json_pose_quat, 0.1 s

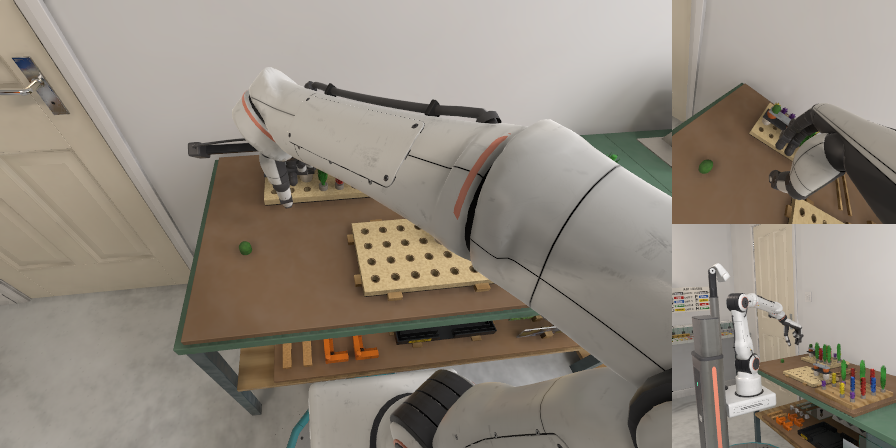R 504 202 182, 5 0 -100, 100 0 5, 39, tips 21 36 177, 34 97 178, 9 96 178, -14 57 94, -31 55 85. Base. Camera 18 149 629, 65 -7 -76, -10 -100 0
{"arm": {"position": [0.504, 0.202, 0.182], "rotation": [0.019, 0.708, 0.706, 0.017], "gripper": 0.039, "thumb": [0.021, 0.036, 0.177], "index": [0.034, 0.097, 0.178], "middle": [0.009, 0.096, 0.178], "ring": [-0.014, 0.057, 0.094], "little": [-0.031, 0.055, 0.085]}, "base": [0.000, 0.000, 0.000]}

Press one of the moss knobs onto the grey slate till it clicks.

{"arm": {"position": [0.494, 0.256, 0.167], "rotation": [0.013, 0.705, 0.709, 0.017], "gripper": 0.040, "ring": [-0.014, 0.057, 0.093], "little": [-0.030, 0.055, 0.085]}}
